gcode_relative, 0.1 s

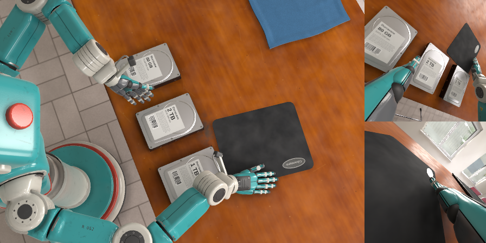R 551 -248 731, 26 15 -95, 89 -41 17, 20, tips 37 68 49, 17 94 65, 3 102 67, -12 97 62, -26 82 55. L 372 -18 858, 17 -95 -25, -40 -30 87, 20, tips 37 -69 49, 18 -96 63, 3 -101 67, -12 -95 64, -26 -80 58. Camera 353 -287 1729, 10 23 -97, 92 -39 0

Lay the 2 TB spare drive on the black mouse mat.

T1 G91 G1 X0.0 Y0.0 Z0.0 A0.0 B0.0 C0.0 S16.6
T1 M100 (little) 0.0 1.3 -1.3
T2 G91 G1 X0.0 Y0.0 Z0.0 A0.0 B0.0 C0.0 S20.2
